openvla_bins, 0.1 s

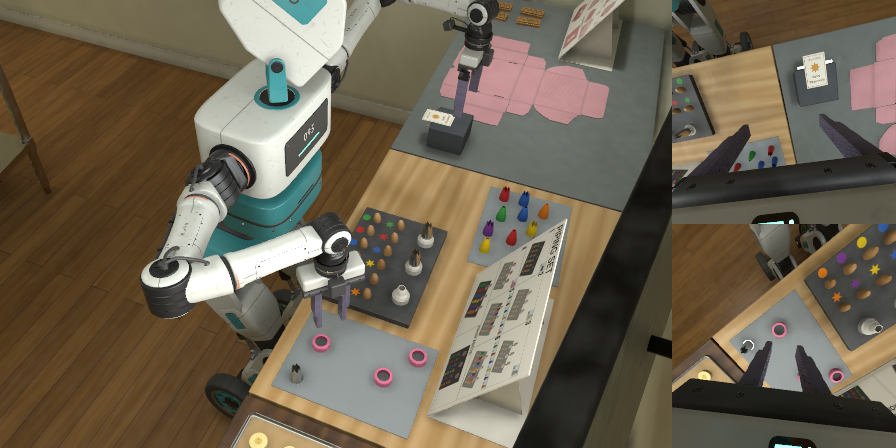R -13 197 1349, -2 70 72, 93 -26 27, 44. L 356 -340 1735, -2 70 71, 44 -63 64, 128. Base. Camera 1223, 2 -70 -71

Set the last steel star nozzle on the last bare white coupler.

116 139 120 128 131 131 87 128 128 128 128 128 128 255 128 128 128
